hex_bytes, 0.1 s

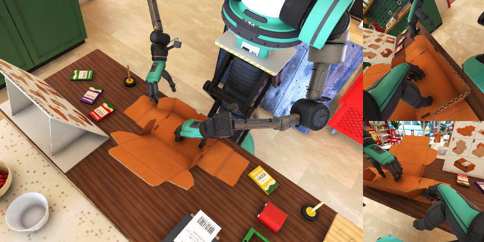R -6 827 748, 45 83 -34, -61 0 -80, 69, tips 15 4 124, 21 88 125, 4 89 125, -13 90 122, -28 92 108. L 94 842 548, 1 100 -2, 80 -2 -60, 57, tips 15 -10 124, 21 -84 125, 4 -82 125, -12 -84 121, -28 -86 109. Base. Camera 1750, 5 80 60, 100 -6 0

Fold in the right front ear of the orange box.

87F83785B80473380545A8008008008008008008008008008008008008008008008008008008008008005A4800800800800800800800800800800800800800800800800800800
